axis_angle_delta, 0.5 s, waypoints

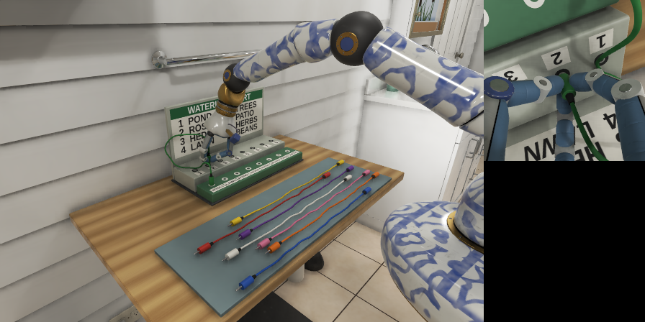R 688 254 76, 20 29 -94, 53 77 35, 7, tips 0 -9 139, 10 8 143, -10 6 143. Base. Camera -53 631 446, 76 -50 -42, -56 -83 -1

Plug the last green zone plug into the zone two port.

position: -0.1 0.2 -1.6; rotation: -0.51 0.86 0.03 1.0; gripper: 1.1; thumb: 0.0 1.2 -0.7; index: -2.7 -1.7 -2.2; middle: 2.7 -1.6 -2.2
base: 0.0 0.0 0.0
